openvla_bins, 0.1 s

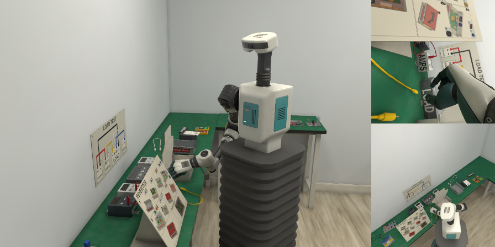R -75 294 1871, -56 57 60, -78 -13 -61, 9, tips 15 30 125, 15 63 125, 6 44 75, -10 40 66, -21 39 59. Base. Camera 920, -1 -96 -30

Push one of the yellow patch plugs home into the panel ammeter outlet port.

138 132 131 145 122 127 23 128 128 128 128 128 128 128 128 128 128 128 128 128 128 128 128 128 128
